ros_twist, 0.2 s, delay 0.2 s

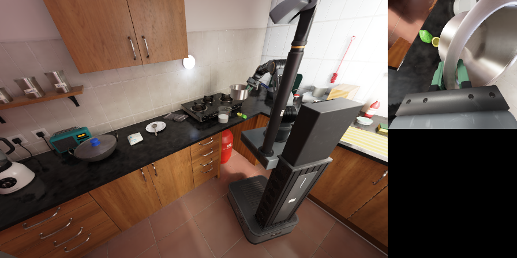R 591 -83 1137, 14 44 -89, 27 84 46, 22. Base. Camera -570 693 1583, 82 -15 -55, -23 -97 -7

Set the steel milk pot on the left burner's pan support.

twist: {linear: {x: 0.001, y: 0.003, z: 0.004}, angular: {x: 0.00, y: 0.00, z: 0.00}}
gripper: {position: 0.000}
cmd_vel: {linear: {x: 0.251, y: 0.012}, angular: {z: 0.50}}
